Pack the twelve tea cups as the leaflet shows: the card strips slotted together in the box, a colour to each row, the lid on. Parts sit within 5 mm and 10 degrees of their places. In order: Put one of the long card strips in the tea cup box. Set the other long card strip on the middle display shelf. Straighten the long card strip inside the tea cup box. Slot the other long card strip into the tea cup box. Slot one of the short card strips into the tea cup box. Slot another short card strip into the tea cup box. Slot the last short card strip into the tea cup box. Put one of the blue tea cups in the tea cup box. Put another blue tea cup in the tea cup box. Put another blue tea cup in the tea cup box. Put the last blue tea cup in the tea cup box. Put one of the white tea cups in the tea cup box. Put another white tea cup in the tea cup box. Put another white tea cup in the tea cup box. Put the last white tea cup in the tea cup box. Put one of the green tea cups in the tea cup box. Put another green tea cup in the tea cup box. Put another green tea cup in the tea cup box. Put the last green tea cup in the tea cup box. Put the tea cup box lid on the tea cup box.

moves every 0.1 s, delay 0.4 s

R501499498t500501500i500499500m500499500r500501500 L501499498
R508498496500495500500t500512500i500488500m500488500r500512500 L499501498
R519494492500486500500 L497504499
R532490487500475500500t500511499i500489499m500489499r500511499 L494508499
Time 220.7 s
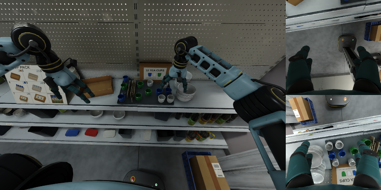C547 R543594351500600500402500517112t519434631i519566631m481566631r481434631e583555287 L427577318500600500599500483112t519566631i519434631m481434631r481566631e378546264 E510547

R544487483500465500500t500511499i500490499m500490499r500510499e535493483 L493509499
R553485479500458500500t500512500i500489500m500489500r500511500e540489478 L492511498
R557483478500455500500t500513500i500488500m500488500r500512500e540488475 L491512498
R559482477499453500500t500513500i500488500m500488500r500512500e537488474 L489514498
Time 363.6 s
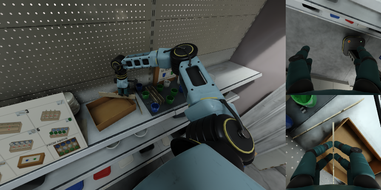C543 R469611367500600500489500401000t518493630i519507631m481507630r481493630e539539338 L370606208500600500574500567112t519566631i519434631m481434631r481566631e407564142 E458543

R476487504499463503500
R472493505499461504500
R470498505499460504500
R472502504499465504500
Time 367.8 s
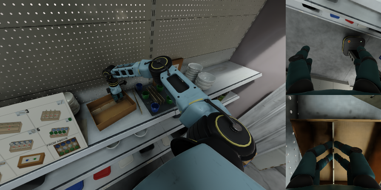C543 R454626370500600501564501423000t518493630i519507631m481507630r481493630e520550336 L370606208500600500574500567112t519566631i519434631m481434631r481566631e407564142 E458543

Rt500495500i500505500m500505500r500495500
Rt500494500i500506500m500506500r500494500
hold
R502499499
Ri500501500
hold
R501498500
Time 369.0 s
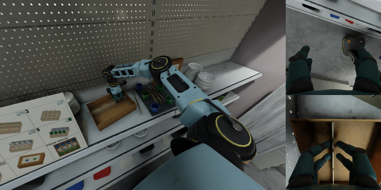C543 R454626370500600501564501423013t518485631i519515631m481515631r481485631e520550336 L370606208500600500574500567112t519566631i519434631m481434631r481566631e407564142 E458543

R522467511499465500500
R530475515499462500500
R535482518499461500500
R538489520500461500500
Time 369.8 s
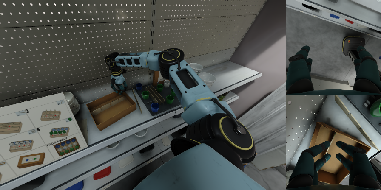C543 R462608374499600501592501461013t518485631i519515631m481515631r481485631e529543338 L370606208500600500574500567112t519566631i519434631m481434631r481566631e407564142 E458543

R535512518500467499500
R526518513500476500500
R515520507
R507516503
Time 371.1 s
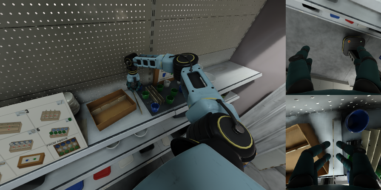C543 R483615386500600500594500533013t518485631i519515631m481515631r481485631e543548339 L370606208500600500574500567112t519566631i519434631m481434631r481566631e407564142 E458543

R500525499e493509501
R501519499
R501512499
hold
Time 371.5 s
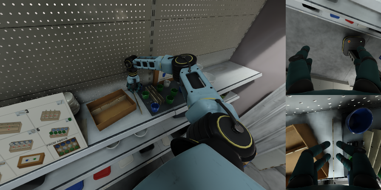C543 R483619386500600500595500533013t518485631i519515631m481515631r481485631e542549340 L370606208500600500574500567112t519566631i519434631m481434631r481566631e407564142 E458543

R501502499
hold
hold
Rt500504500i500495500m500496500r500504500
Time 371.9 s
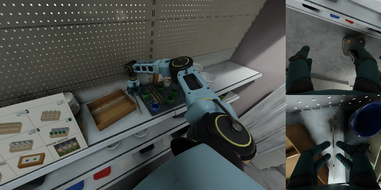C543 R483626386501600500595499532013t518485631i519515631m481515631r481485631e541552340 L370606208500600500574500567112t519566631i519434631m481434631r481566631e407564142 E458543

hold
Rt500504500i500495500m500496500
Rt500504500i500495500m500496500r500504500
Rt500504500i500495500m500496500r500504500
Rt500504500i500495500m500496500r500504500
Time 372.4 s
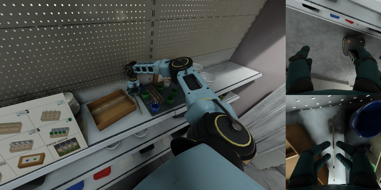C543 R483627386501600500595499532012t518486631i519514631m481514631r481486631e541552340 L370606208500600500574500567112t519566631i519434631m481434631r481566631e407564142 E458543

Rt500499500i500500499m500495500r500504500
Rt500502499i500496498m500497499r500502499
Rt500506497i500490495m500492496r500508496
Rt500510496i500484493m500487493r500514493
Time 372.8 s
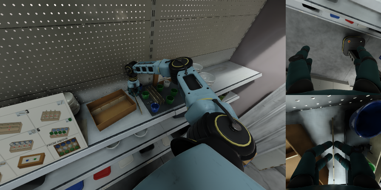C543 R483627386501600500595499532001t518491631i519508631m481509631r481491631e541552340 L370606208500600500574500567112t519566631i519434631m481434631r481566631e407564142 E458543

Rt500511495i500484492m500485492r500515492
hold
R501495500m500486493r500514493
R501487500
R501476499
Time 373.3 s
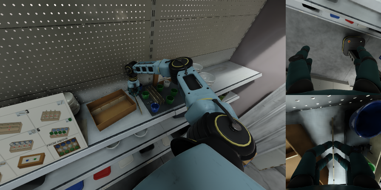C543 R483627386501600500595499532000t518492631i519506631m481507631r481492630e541552340 L370606208500600500574500567112t519566631i519434631m481434631r481566631e407564142 E458543

R501464499
R501453498
R499444497500502500500
R496445493499509500500
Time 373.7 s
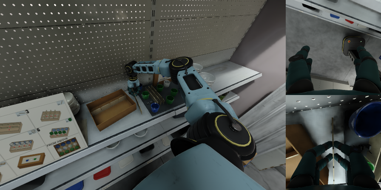C543 R483626386501600500595499532000t518492630i519506631m481507631r481493630e541551340 L370606208500600500574500567112t519566631i519434631m481434631r481566631e407564142 E458543

R492455486498519500500
R488468479498529500500
R484481474498534500500e494487498
R481490470497537500500
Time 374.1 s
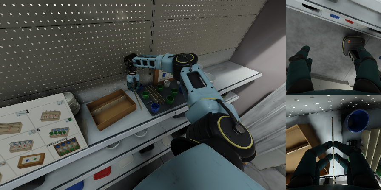C543 R483613386500600501595500532000t518492630i519506631m481507631r481493630e543547339 L370606208500600500574500567112t519566631i519434631m481434631r481566631e407564142 E458543

R480496468497538500500
R480498468497538500500
R480500468497538501500
R480500468497538501500
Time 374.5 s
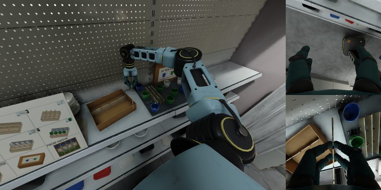C543 R479601381500600499600500507000t518493630i519506631m481507631r481493630e543542339 L370606208500600500574500567112t519566631i519434631m481434631r481566631e407564142 E458543

R480500467497538502500
R480502467498537502500
R480505468498535502500
R484510473498527501500
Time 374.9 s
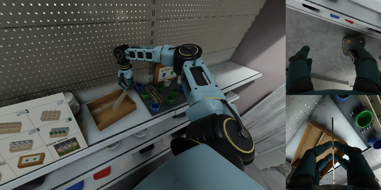C543 R473600371499600497594500466000t518493630i519506631m481507631r481493630e542539338 L370606208500600500574500567112t519566631i519434631m481434631r481566631e407564142 E458543

R489515481499517501500
R495515489
R498510495
hold
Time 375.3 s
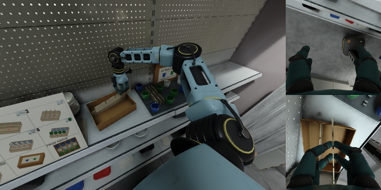C543 R466600361495600496573500432000t518493630i519506631m481507631r481493630e540538338 L370606208500600500574500567112t519566631i519434631m481434631r481566631e407564142 E458543

hold
hold
hold
R501506498e497500500
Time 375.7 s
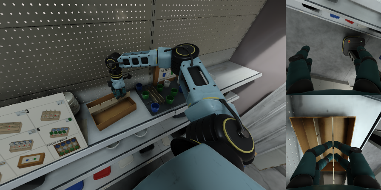C543 R463605356494600496562500422000t518493630i519506631m481507631r481493630e539539338 L370606208500600500574500567112t519566631i519434631m481434631r481566631e407564142 E458543

R501512497499501500500e497501500
R501516497
R502516498
R502514500
R503511501
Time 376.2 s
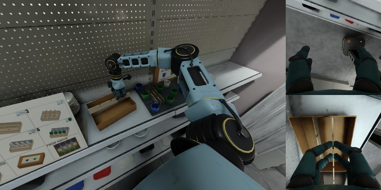C543 R462605356494600496562500422000t518493630i519506631m481507631r481493630e539539338 L370606208500600500574500567112t519566631i519434631m481434631r481566631e407564142 E458543

R505507502
R506504503501500500500
R505503502
R503502501501500499500
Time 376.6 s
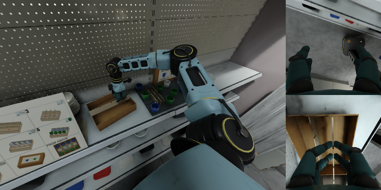C543 R462610355494600495562499421000t518493630i519506631m481507631r481493630e538540338 L370606208500600500574500567112t519566631i519434631m481434631r481566631e407564142 E458543

R501503500502500498500
R500504499503500496500
R499507498504500496500
R499509498503500496500
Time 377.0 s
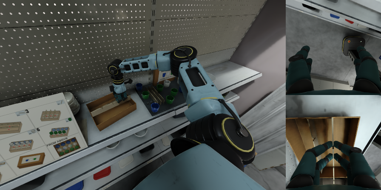C543 R464612356494600495562500421000t518493630i519506631m481507631r481493630e539541338 L370606208500600500574500567112t519566631i519434631m481434631r481566631e407564142 E458543

R500513498502500497500
R501517499
R501522499501500499500
R501525499
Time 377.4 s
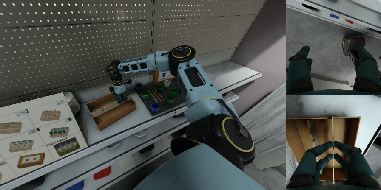C543 R463614356498600498562500421000t518493630i519506631m481507631r481493630e537541338 L370606208500600500574500567112t519566631i519434631m481434631r481566631e407564142 E458543

R501524499
R501519500
hold
hold
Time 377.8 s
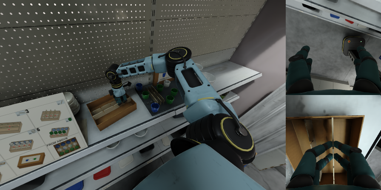C543 R463619356501600500562499421000t518493630i519506631m481507631r481493630e535543338 L370606208500600500574500567112t519566631i519434631m481434631r481566631e407564142 E458543

hold
R502501499
hold
hold
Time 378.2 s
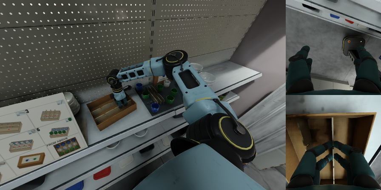C543 R463625356501600500562499421000t518493630i519506631m481507631r481493630e533545339 L370606208500600500574500567112t519566631i519434631m481434631r481566631e407564142 E458543

Rt500507497i500489495m500489494r500511495
Rt500502499i500496498m500496498r500504498
Rt500499500i500501500m500501500r500499500
Rt500497500i500503500m500503500r500497500
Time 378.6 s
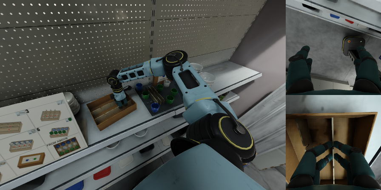C543 R463626356501600500562500421000t518493630i519506631m481507631r481493630e533545339 L370606208500600500574500567112t519566631i519434631m481434631r481566631e407564142 E458543

Rt500495500i500505500m500505500r500495500
hold
Ri500504500m500504500
Ri500503500r500498500
Rt500499500
hold
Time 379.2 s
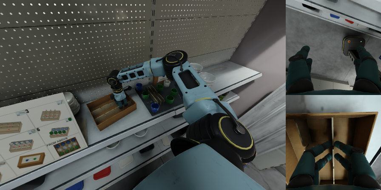C543 R463626356501600500562500421006t518488630i519510631m481511631r481489630e533546339 L370606208500600500574500567112t519566631i519434631m481434631r481566631e407564142 E458543

R501498500i500501500
R501488500m500501500
R502475500500498501500
R508460502501491502500r500499501
R517452505503482503500
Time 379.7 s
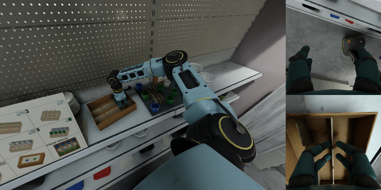C543 R463626356501600500562500421011t518486631i519514631m481514631r481486630e533546339 L370606208500600500574500567112t519566631i519434631m481434631r481566631e407564142 E458543

R535455512504473504500e544485497
R552466519504466505500
R564479524504463506500
R571491526504462506500
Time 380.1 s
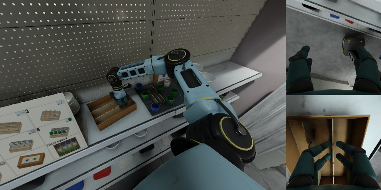C543 R464620356500600500564500423012t518486631i519514631m481515631r481486631e536543339 L370606208500600500574500567112t519566631i519434631m481434631r481566631e407564142 E458543

R574497527503461507500
R575500527502461507500
R575500527501461507500
R575501528501461507500
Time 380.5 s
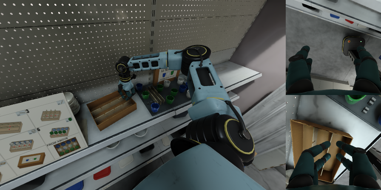C543 R476608361493600504585508447013t518486631i519514631m481515631r481485631e553541337 L370606208500600500574500567112t519566631i519434631m481434631r481566631e407564142 E458543

R575501528500461507500
R573503527499462507500
R567506525499466506500
R557511521499472505500
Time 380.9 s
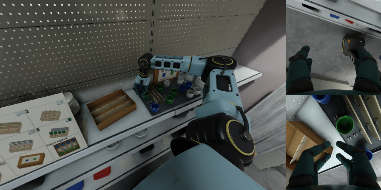C543 R498607370484599502598517487013t518486631i519514631m481515631r481485631e574548331 L370606208500600500574500567112t519566631i519434631m481434631r481566631e407564142 E458543

R540516514499481503500
R524519508
R511515503
hold
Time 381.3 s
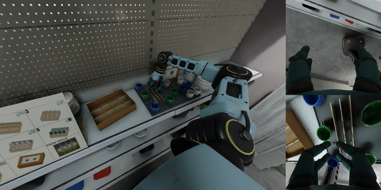C543 R521608379476597493593525527013t518486631i519514631m481515631r481485631e584553325 L370606208500600500574500567112t519566631i519434631m481434631r481566631e406564142 E458543

hold
R501501499
hold
hold
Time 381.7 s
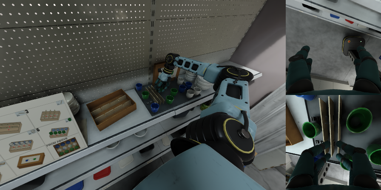C543 R530613382475596488587528541013t518486631i519514631m481515631r481485631e584555324 L370606208500600500574500567112t519566631i519434631m481434631r481566631e406564142 E458543

hold
hold
R499499499
R499499498
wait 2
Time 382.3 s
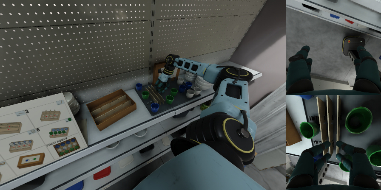C543 R531614383475596488587527541013t518486631i519514631m481515631r481485631e584555324 L370606208500600500574500567112t519566631i519434631m481434631r481566631e406564142 E458543

hold
R501509499
R501518500500500501500
R501526500
R501528500
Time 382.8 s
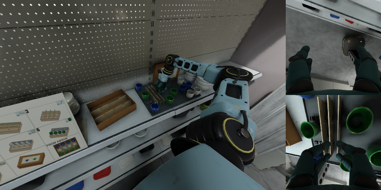C543 R531614382475596488587527541013t518486631i519514631m481515631r481485631e584555324 L370606208500600500574500567112t519566631i519434631m481434631r481566631e407564142 E458543

R501524500
R501518499
R501511499
hold
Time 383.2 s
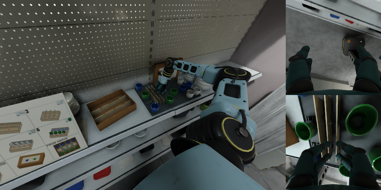C543 R531619383475596488587528541013t518486631i519514631m481515631r481485631e584555325 L370606208500600500574500567112t519566631i519434631m481434631r481566631e407564142 E458543

hold
hold
hold
Rt500504501i500495500m500496501r500506500
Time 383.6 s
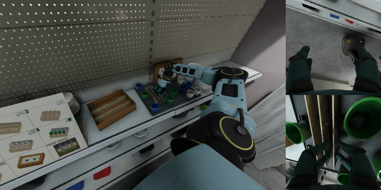C543 R531626383475596488587528541013t518486631i519514631m481515631r481485631e583555325 L370606208500600500574500567112t519566631i519434631m481434631r481566631e407564142 E458543

hold
Rt500504500i500495500m500495500r500506500
Rt500506500i500495500m500494500r500506500
Rt500506500i500495500m500494500r500505500
Rt500503500i500499500m500499500r500502500
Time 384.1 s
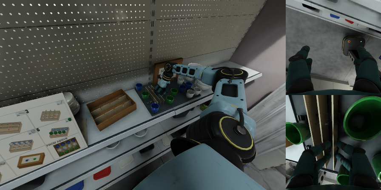C543 R531626383475596488587528541009t518488631i519512631m481513631r481488631e583556325 L370606208500600500574500567112t519566631i519434631m481434631r481566631e407564142 E458543

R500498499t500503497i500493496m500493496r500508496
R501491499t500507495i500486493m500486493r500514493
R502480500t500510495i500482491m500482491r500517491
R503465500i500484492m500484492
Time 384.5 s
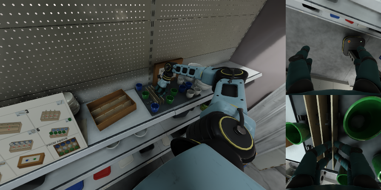C543 R531626383475596488587528541001t518492632i519509632m481509632r481492632e583556325 L370606208500600500574500567112t519566631i519434631m481434631r481566631e406564142 E458543

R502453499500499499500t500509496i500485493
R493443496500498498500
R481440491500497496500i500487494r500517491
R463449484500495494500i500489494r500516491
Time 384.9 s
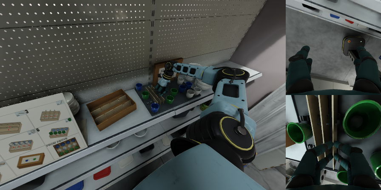C543 R531622383475596488587528541000t518493630i519507630m481507631r481493631e583555325 L370606208500600500574500567112t519566631i519434631m481434631r481566631e406564142 E458543

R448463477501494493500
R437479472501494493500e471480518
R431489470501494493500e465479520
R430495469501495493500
